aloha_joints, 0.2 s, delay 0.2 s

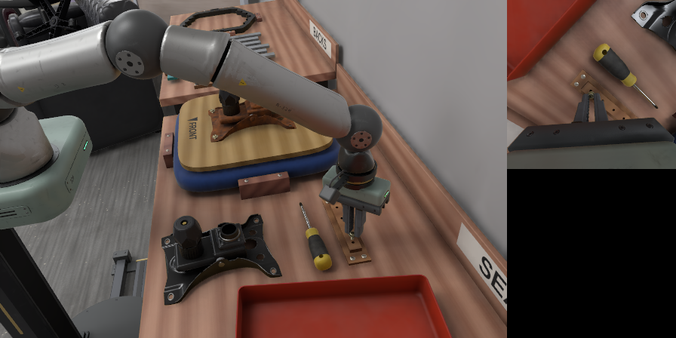R joints 25 71 15 53 -17 57 -58, 697 -216 50, 0 0 -100, -73 68 0, 9. Torso joints 559. Base. Camera 492 -770 624, 4 81 -58, 99 -13 -11
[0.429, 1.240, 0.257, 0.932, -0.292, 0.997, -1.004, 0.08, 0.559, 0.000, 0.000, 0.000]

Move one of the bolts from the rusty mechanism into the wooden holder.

[0.427, 1.253, 0.256, 0.918, -0.292, 0.998, -1.006, 0.00, 0.559, 0.000, 0.000, 0.000]
